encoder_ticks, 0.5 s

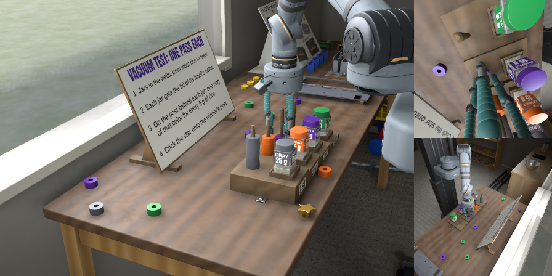R joints -39 87 56 92 -9 36 11, 457 -208 43, 1 0 -100, -93 -37 -1, 43. Torso joints 772. Base. Camera 71 939 590, 43 -80 -42, -89 -46 -4
1606,3040,2689,3099,1950,2455,2169,43,772,0,0,2048

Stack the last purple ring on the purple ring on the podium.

1647,2995,2536,3123,1904,2615,2068,43,772,0,0,2048
